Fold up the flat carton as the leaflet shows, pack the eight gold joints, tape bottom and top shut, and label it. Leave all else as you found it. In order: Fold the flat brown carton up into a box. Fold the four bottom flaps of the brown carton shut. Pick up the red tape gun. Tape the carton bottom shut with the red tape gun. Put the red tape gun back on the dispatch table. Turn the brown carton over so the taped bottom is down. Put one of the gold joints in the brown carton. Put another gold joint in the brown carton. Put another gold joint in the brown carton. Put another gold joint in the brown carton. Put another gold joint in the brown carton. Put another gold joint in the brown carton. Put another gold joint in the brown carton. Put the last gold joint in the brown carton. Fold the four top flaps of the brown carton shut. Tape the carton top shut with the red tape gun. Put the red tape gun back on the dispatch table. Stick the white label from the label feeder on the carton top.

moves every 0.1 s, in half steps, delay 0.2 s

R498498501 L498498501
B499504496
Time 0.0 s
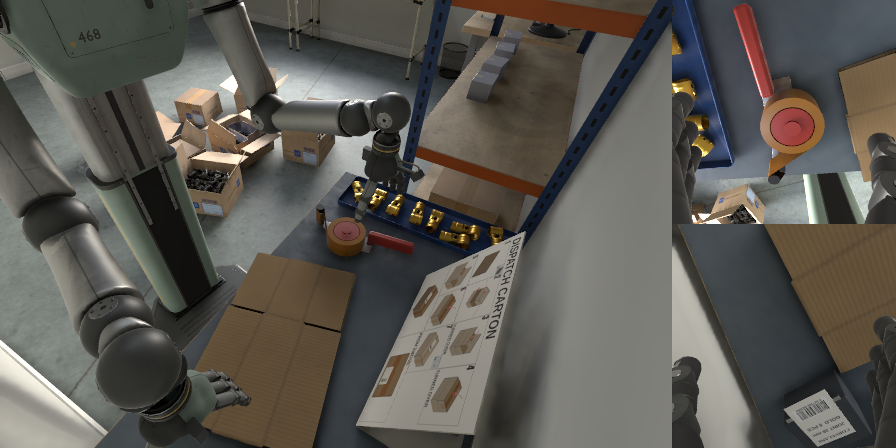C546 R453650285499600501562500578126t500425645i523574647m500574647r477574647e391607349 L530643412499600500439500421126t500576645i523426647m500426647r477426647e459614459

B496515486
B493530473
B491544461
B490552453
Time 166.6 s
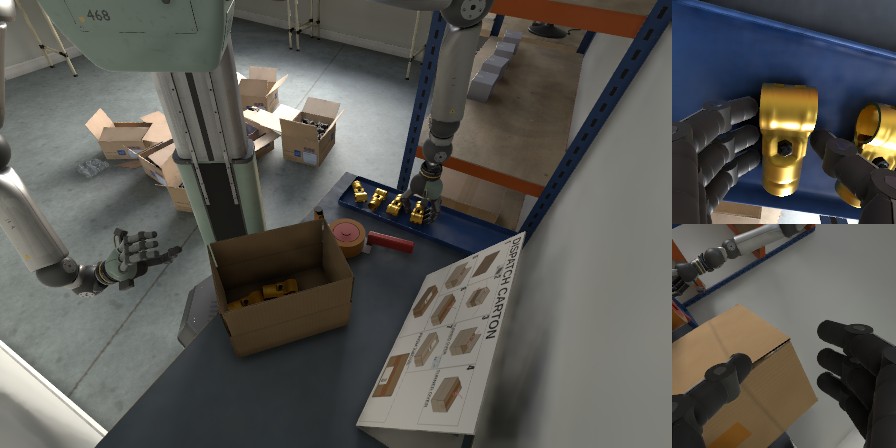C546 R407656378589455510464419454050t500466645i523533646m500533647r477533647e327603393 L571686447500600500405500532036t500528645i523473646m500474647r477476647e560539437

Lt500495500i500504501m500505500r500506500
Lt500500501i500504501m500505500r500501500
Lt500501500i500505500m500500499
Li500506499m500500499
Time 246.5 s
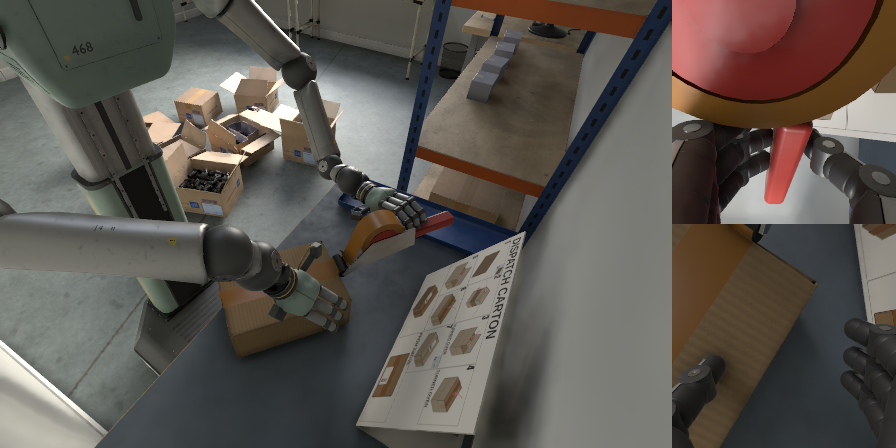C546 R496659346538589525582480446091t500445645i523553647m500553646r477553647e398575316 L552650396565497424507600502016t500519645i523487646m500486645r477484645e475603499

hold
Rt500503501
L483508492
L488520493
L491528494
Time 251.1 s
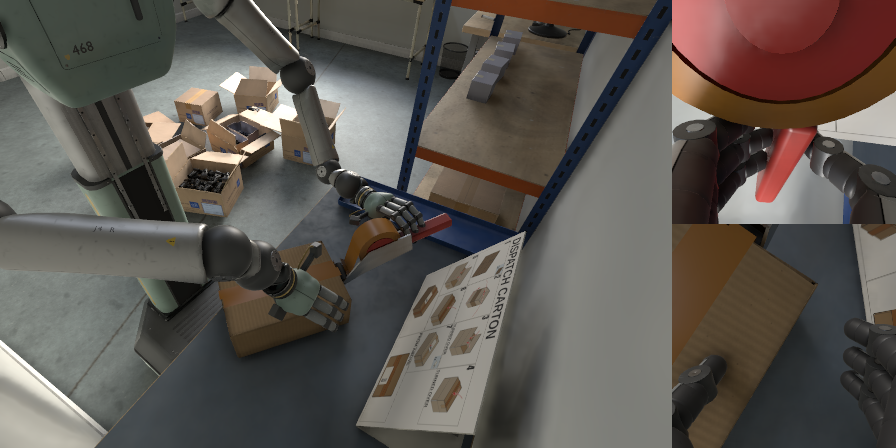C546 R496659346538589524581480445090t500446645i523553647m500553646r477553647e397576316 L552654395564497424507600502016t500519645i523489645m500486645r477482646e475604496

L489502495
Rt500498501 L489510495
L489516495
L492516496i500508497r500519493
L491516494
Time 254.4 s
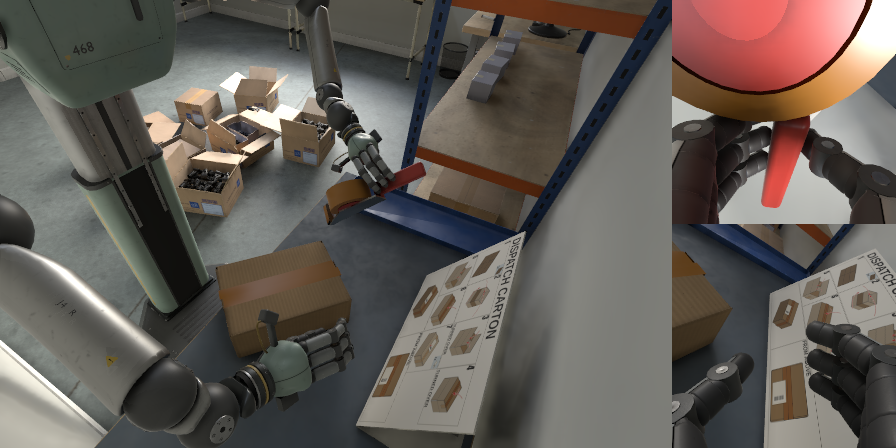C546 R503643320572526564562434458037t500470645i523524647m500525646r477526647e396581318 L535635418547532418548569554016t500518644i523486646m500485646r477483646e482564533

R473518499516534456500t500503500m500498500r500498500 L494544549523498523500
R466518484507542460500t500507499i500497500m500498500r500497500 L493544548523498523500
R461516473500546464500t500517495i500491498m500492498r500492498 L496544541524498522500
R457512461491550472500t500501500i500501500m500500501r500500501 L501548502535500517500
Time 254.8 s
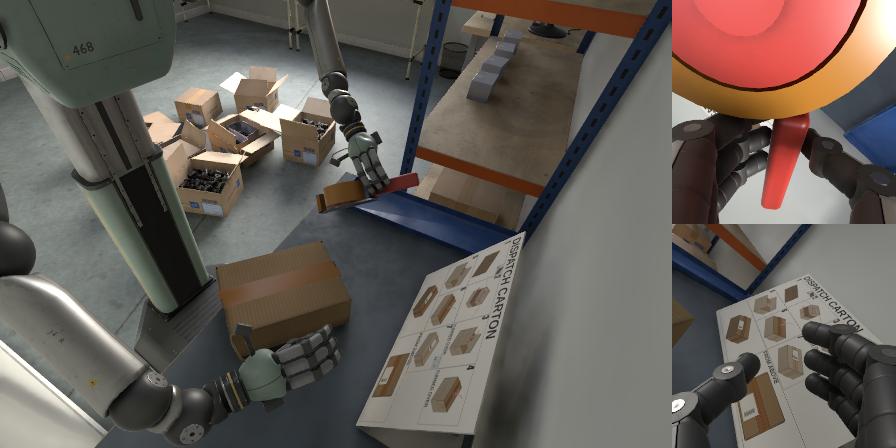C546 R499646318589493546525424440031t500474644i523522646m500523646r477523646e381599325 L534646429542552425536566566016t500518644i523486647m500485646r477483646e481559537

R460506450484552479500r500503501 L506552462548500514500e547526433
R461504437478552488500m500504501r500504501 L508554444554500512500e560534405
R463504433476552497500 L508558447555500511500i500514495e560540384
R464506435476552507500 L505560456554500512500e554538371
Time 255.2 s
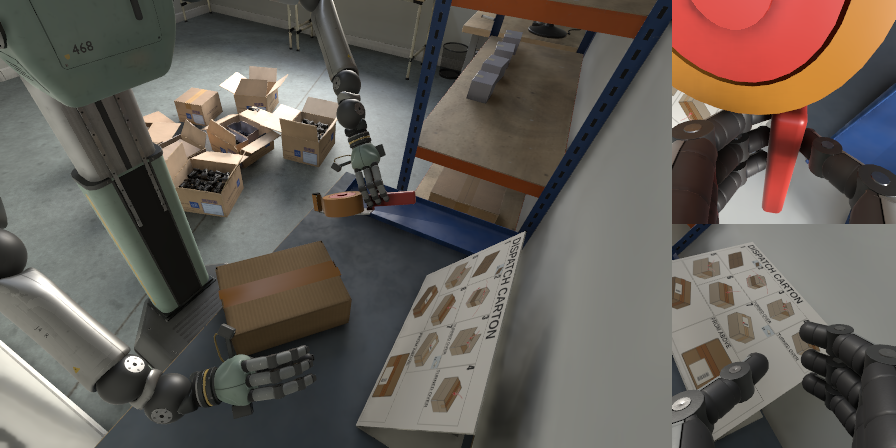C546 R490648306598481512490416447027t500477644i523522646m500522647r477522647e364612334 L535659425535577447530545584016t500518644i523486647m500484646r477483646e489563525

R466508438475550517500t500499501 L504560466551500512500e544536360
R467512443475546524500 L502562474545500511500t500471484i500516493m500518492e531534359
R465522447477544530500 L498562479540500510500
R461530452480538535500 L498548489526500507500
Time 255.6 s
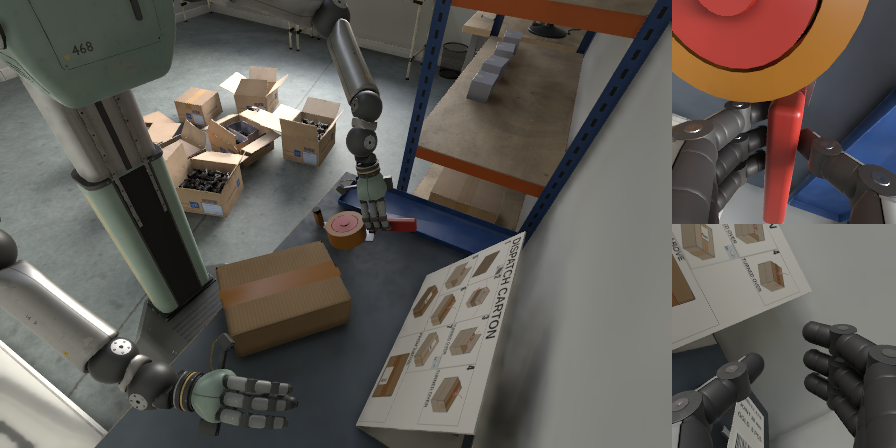C546 R482652289596494474487405473030t500475645i523523646m500523646r477523647e353617341 L537676417527595483527510596016t500517643i523484648m500484647r477483646e498571497

R459536460484534542500 L496532498
R454540463488530547500e478496496 L495522503
R454542470490524547500e485494488 L492516506
R471528481495514529500 L492510503
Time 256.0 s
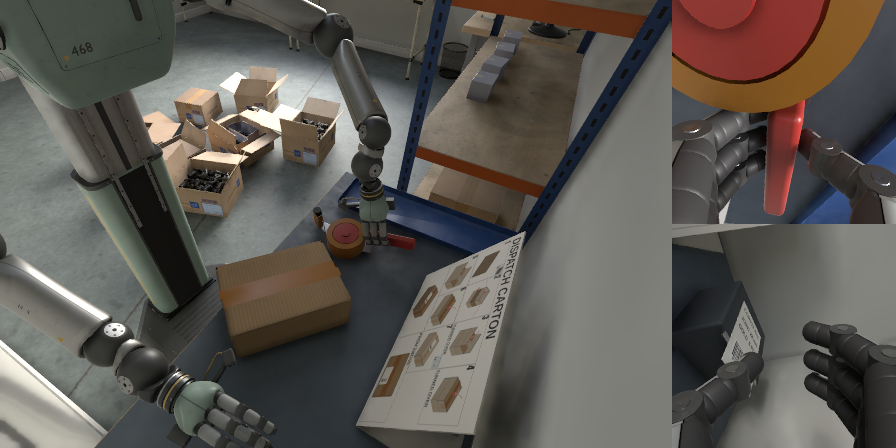C546 R474660281587516453509402484030t500475645i523523646m500523646r477523647e347617342 L537682416525596490526503596016t500517643i523485647m500484647r477483646e498575486

R488510493499506510500
hold
hold
R499498503
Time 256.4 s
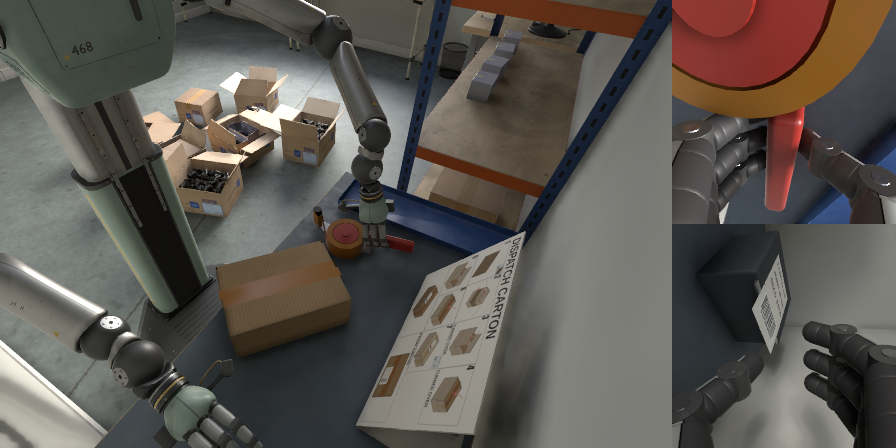C546 R470664278581526447521403486030t500475645i523523646m500523646r477523647e345617342 L537683416525596490526503596016t500517643i523485647m500484646r477483646e498575485

Lt500472485r500519491
R502502499 L492502503501502497500t500485494i500508497m500509496r500510496
R507512496 Lt500499500i500501500m500501500r500500501
R510520493 L494502502t500501500i500499500m500499500r500499500
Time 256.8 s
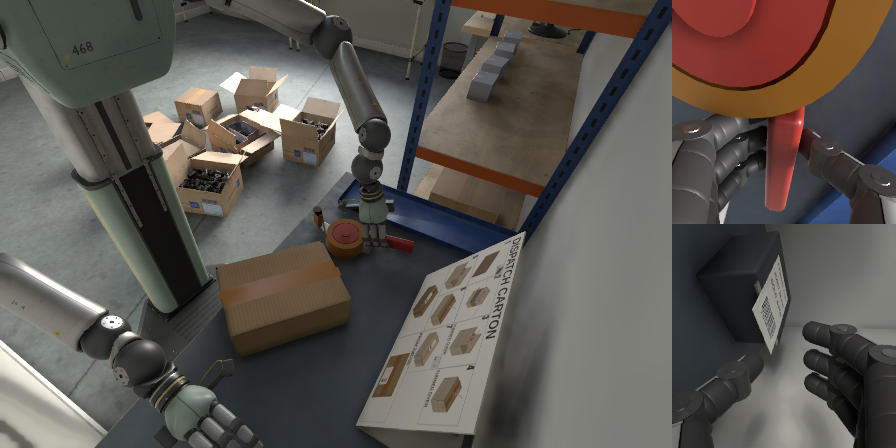C546 R470664278581526447521403486030t500475645i523523646m500523646r477523647e346617342 L537683416525596490527503596016t500517643i523484647m500484646r477483646e498575485

R512522492 L496500501499500498500r500499500
R512520492 Lt500499499i500499500m500499500r500499500
R510520493 Lt500500499i500499500m500499500r500498500
R508516494 L497490502t500504499i500495500m500495500r500495500
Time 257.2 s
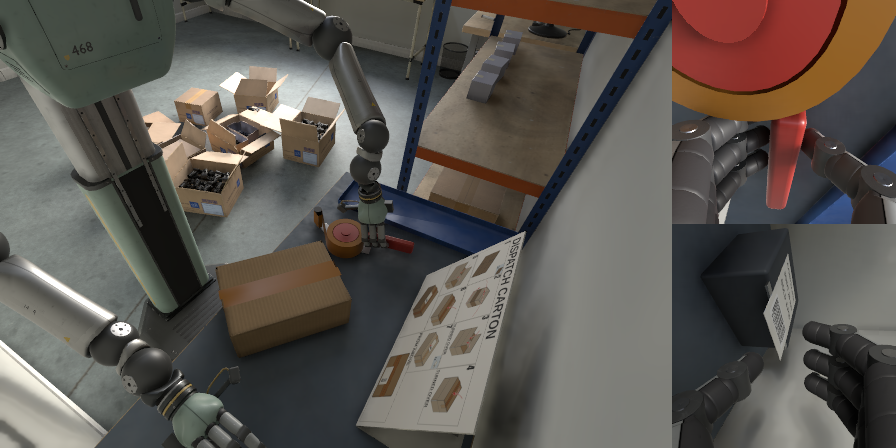C546 R473669276581526447521403486030t500475645i523523646m500523646r477523647e352618342 L537684416526596490527503596020t500520644i523483647m500482647r477481647e498576485

R507508496 L497478502t500510500i500489500m500491500r500492500
R507502496 L498464501t500514501i500487500m500488500r500489500
R506500494 L498452501t500512501i500489499m500489500r500490500
R505502497 L498440501t500507501
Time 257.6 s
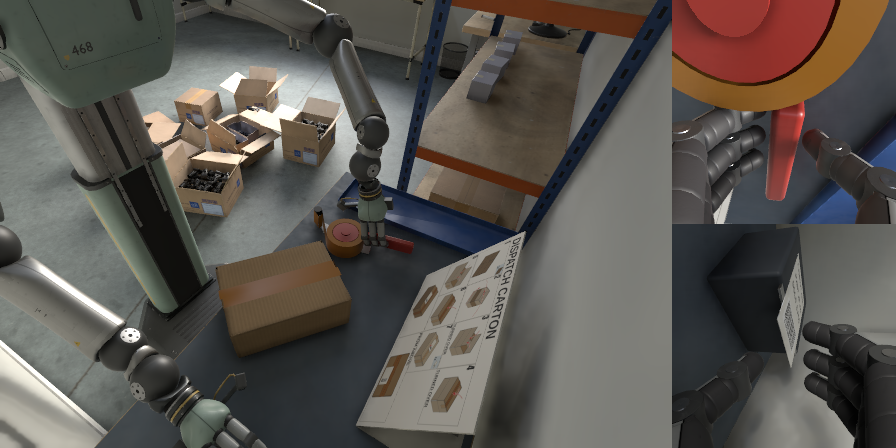C546 R476672275581526447521403486030t500475645i523523646m500523646r477523647e356618342 L537678417526596490527503596040t500530644i523472647m500472647r477472647e499574487

R505502497 L498430501
R505500497 L498442501
L500470500
hold
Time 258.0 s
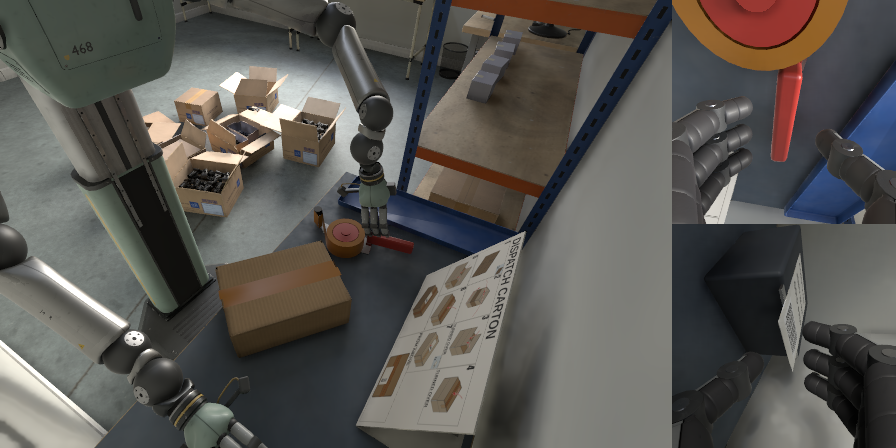C546 R477673274581526447521403486030t500475645i523523646m500523646r477523647e358617342 L537666416526596490527503596049t500534645i523467646m500467647r477467647e500568491

hold
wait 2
L497498502
hold
L498498504
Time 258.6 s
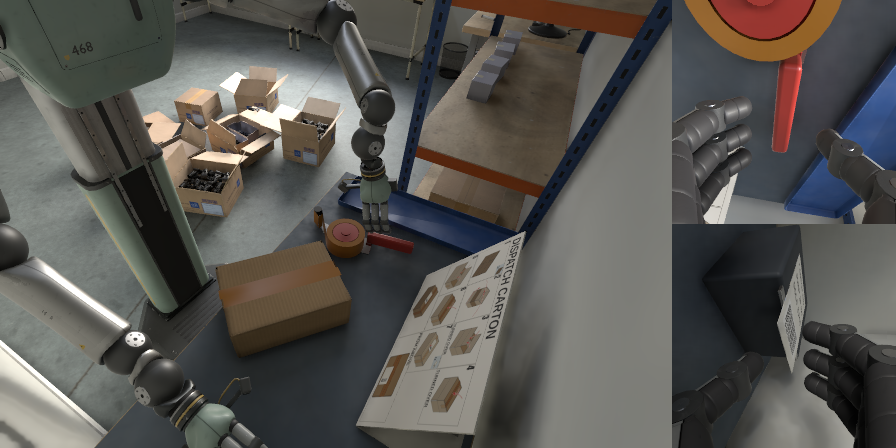C546 R477673274581526447521403486030t500475645i523523646m500523646r477523647e358617342 L537666417526596490527503596050t500534645i523467646m500467647r477467647e501568491

R500500500
L498498501
hold
R500498500
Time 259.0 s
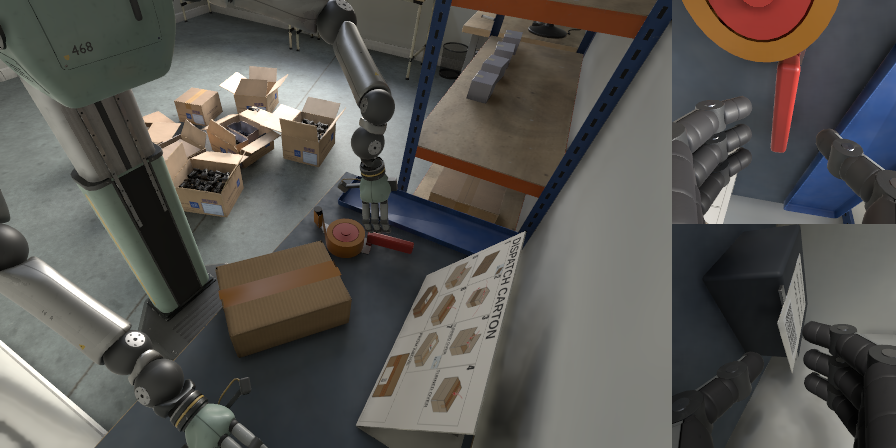C546 R477673274581526447521403485030t500475645i523523646m500523646r477523647e359617342 L537666417526596490527503596050t500534645i523467646m500467647r477467647e500568491

R510502493
R523506487
R530504480
R528500481
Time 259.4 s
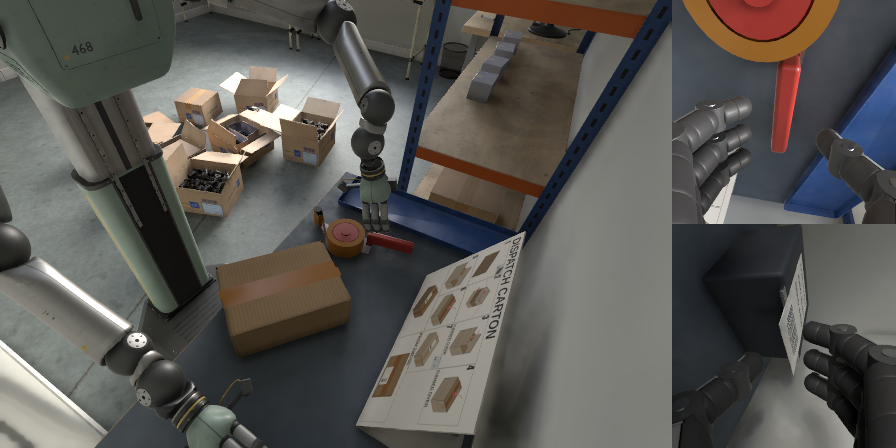C546 R479674273581526447521403486030t500475645i523523646m500523646r477523647e363617342 L537666417526596490527503596050t500534645i523467646m500467647r477467647e500568491

R515496490
R503496498
hold
hold
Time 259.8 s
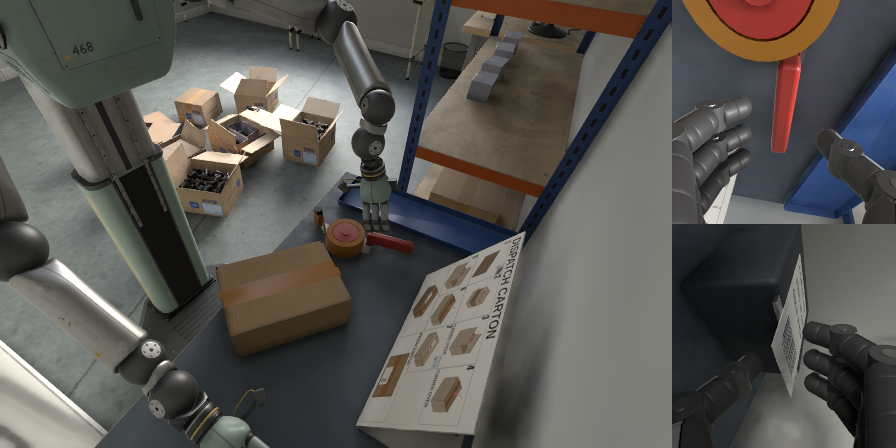C546 R484674269581526447521403485030t500475645i523523646m500523646r477523647e369615341 L537666417526596490527503596050t500534645i523467646m500467647r477467647e501568491

Rt500507500m500497501
Rt500512497m500492498
Rt500513496
Rt500512496m500492498
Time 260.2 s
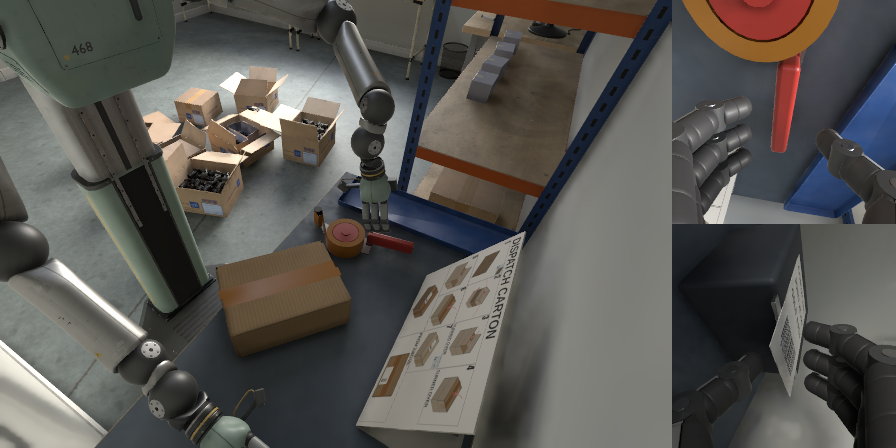C546 R484674269581526447521403485022t500480645i523523646m500520647r477523647e369615341 L537666417526596490527503596050t500534645i523467646m500467647r477467647e501568491

Rt500511496m500492497
Rt500510497m500493497
Rt500509497m500493497
Rt500509497m500493497
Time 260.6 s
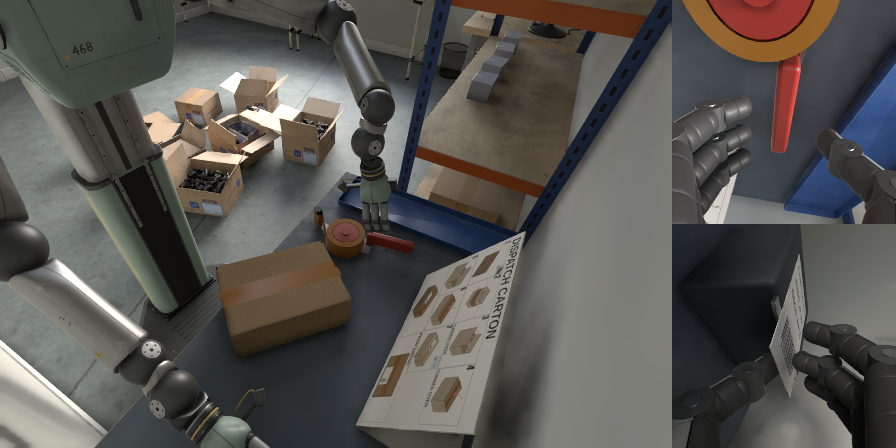C546 R484674269581526447521403485002t500492641i523523646m500511644r477523647e369615341 L537666417526596490527503596050t500534645i523467646m500467647r477467647e501568491

Rt500508498
Rt500508498
hold
R497498499t500508496
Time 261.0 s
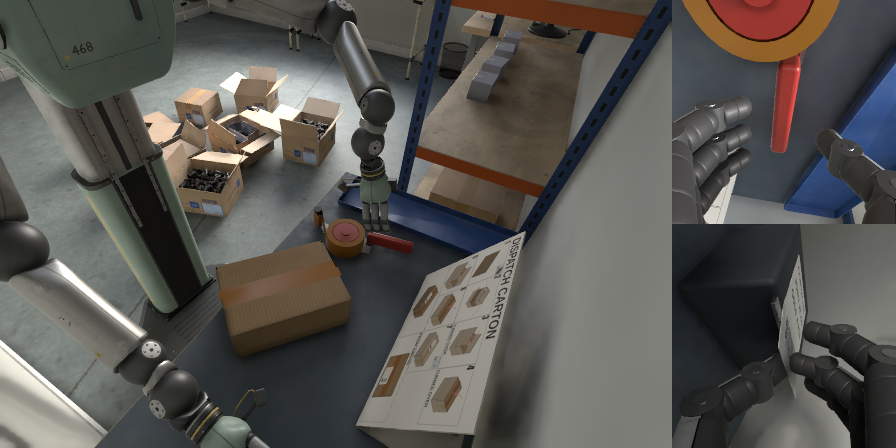C546 R484674269581526447521403485000t500497640i523523646m500511643r477523647e369615341 L537666417526596490527503596050t500534645i523467646m500467647r477467647e501568491

Rt500508497m500491496
hold
hold
R498498497
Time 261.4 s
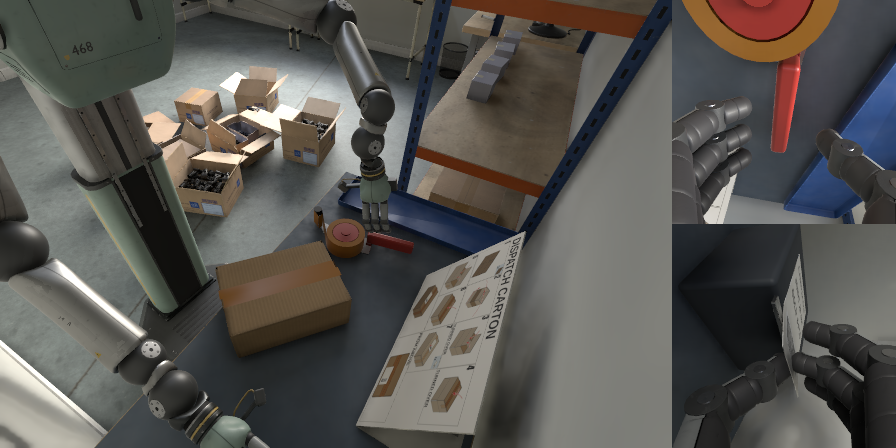C546 R484674269581526447521403486000t500499640i523523646m500512643r477523647e369615341 L537666417526596490527503596050t500534645i523467646m500467647r477467647e500568491

hold
hold
R489488502 L489494495504520499500t500497500i500503500m500504500r500504500
R480476506 L482490488510540501500t500495500i500504500m500505500r500505500
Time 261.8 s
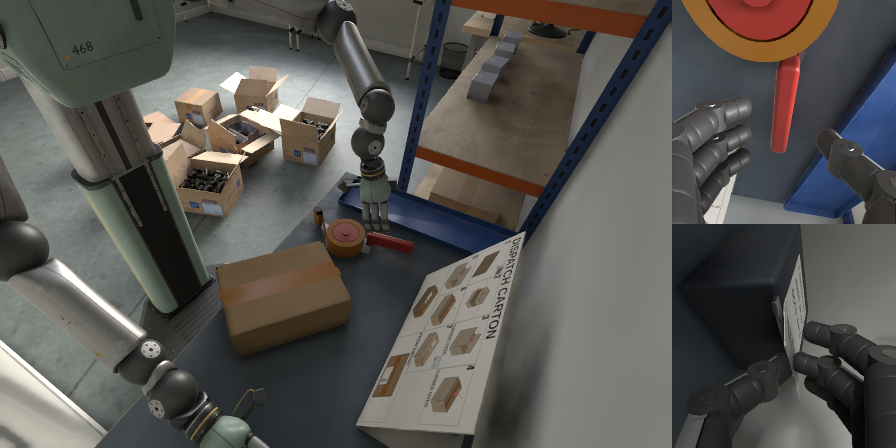C546 R484674270581526447521403486000t500499641i523523646m500513644r477523647e369615341 L537666417526596490529502596049t500534645i523467646m500467647r477467647e500568491

R473470510 L477486484512546499500i500504500m500505500r500505500e509482477
R472462516 L476486485512548499500t500495500i500504500m500505500r500505500
R468446528 L480488487510548501500t500495500i500504500m500505500r500505500
R463432542 L480490487511548502500t500495500i500504500m500505500r500505500
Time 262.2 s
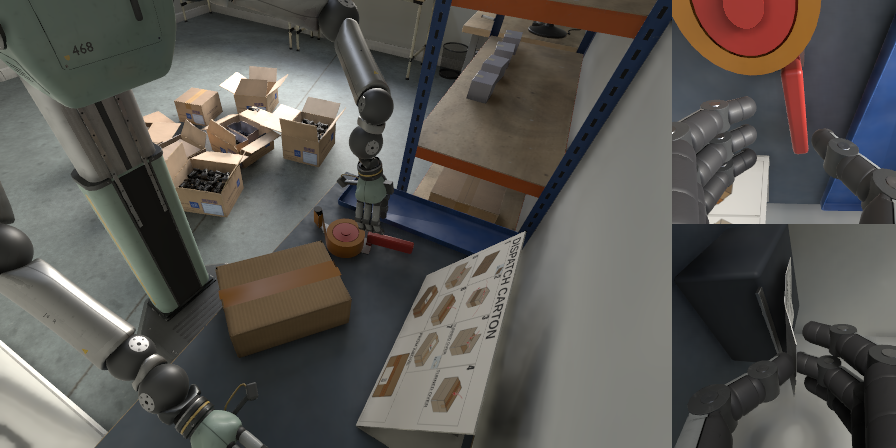C546 R479667272581526447521403485000t500500641i523523646m500513644r477523647e359616340 L532663413522597490560495579038t500529645i523472646m500473647r477473647e502565488

R454422557e413496500 L481490489510546501500t500495500i500504500m500505500r500505500
R450424566500500500500 L480488487508546502500t500495500i500504500m500505500r500505500
R467448563506502501500 L478488486508546502500t500495500i500504500m500505500r500505500
R488472551511504502500 L478490488508548502500t500495500i500504500m500505500r500505500
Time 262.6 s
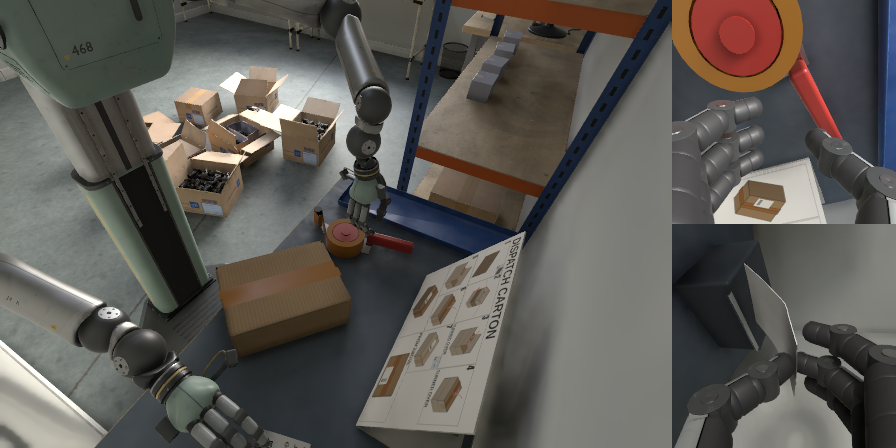C546 R470652283580527447522404485000t500500641i523523646m500513644r477523647e340616341 L529662411518598490582491556028t500524645i523476646m500478647r477478647e503562485

R500484543513506501500 L482490488507548500500t500495500i500504500m500505500r500505500
R501486545513506501500 L481490486506548501500t500495500i500504500m500505500r500505500
R498486547514506503500 L480490487506548501500t500495500i500504500m500505500r500505500
R496486548512504504500 L478488488506548501500t500495500i500504500m500505500r500505500
